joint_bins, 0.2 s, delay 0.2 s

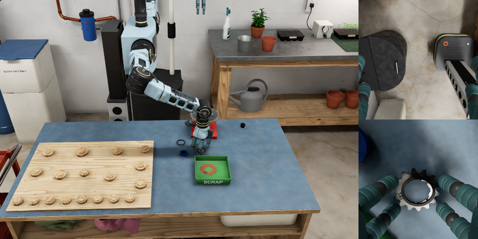R joints 8 96 -34 98 92 -63 -53, 366 -512 19, 0 0 -100, 52 86 0, 42, tips 19 -29 131, 19 29 131, -19 29 131, -19 -29 131. L joints 5 134 7 92 134 -98 96, 383 421 398, 0 0 -100, 0 -100 0, 112, tips 19 66 131, 19 -66 131, -19 -66 131, -19 66 131. Torso joints 755. Base. Camera 277 -1733 1031, -1 82 -57, 100 1 0

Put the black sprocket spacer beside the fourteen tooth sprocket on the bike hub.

128 128 128 128 128 128 128 65 128 130 128 128 126 128 128 126 128 128 130 128 128 128 128 128 128 128 128 255 128 128 128 128 128 128 128 128 128 128 128 128 128 128 128 128
